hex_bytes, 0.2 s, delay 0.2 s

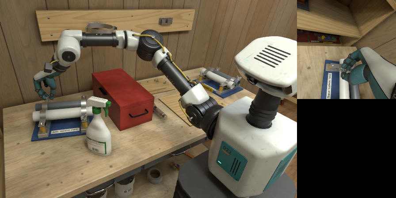R -361 440 670, 0 100 0, -99 0 15, 8, tips 15 35 125, 24 59 125, 6 59 126, -10 43 56, -22 42 51. Base. Camera 666, 4 53 85, 100 -8 0

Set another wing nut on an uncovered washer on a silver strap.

82293A9EB800800800FFF80D8007F88008008007F77F37FA800800800800800800800800800
